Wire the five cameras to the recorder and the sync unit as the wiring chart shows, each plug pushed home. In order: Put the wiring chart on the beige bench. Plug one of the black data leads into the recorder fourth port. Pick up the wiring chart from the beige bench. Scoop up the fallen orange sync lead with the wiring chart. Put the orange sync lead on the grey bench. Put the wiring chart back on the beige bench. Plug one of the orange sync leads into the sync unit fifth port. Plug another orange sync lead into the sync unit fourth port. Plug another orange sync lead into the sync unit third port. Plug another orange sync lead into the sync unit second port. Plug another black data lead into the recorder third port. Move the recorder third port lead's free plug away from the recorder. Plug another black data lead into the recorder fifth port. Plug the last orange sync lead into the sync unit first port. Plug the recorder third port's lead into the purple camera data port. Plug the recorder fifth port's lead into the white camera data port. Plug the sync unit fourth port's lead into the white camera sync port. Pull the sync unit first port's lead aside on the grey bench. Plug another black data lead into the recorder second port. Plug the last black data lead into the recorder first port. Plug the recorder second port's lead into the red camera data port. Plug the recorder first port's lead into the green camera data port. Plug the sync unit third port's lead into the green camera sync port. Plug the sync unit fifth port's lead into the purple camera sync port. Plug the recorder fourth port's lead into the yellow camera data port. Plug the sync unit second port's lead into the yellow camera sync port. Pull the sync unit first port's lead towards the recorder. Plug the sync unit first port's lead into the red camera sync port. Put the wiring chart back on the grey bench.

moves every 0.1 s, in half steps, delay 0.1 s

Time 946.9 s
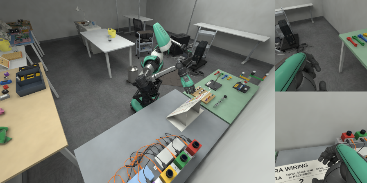C542 R610653424550586510511504401044t515517624i521576625m504576625r487577622l473579609e514657453 L699691640533587463425500434014t517473607i517432608m506457574r490460566l479461559e596637692

R465556511495514502500
R481534506
hold
hold
hold
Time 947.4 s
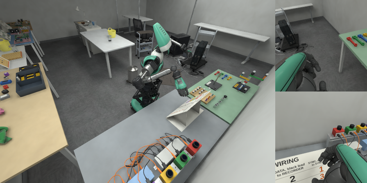C542 R604662425551586501502500400044t515517624i521576625m504576625r487577622l473579609e506665457 L699691640533587463425500434014t517473607i517432608m506457574r490460566l479461559e596637692

hold
hold
hold
hold
hold
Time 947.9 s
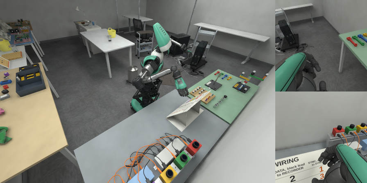C542 R604662425550586501502501400044t515517624i521576625m504576625r487577622l473579609e506665457 L699691640533587463425500434014t517473607i517432608m506457574r490460566l479461559e596637692

hold
hold
hold
hold
hold
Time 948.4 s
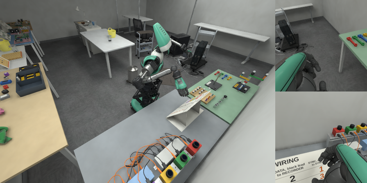C542 R604662425550586501502501400044t515517624i521576625m504576625r487577622l473579609e506665457 L699691640533587463425500434014t517473607i517432608m506457574r490460566l479461559e596637692

done
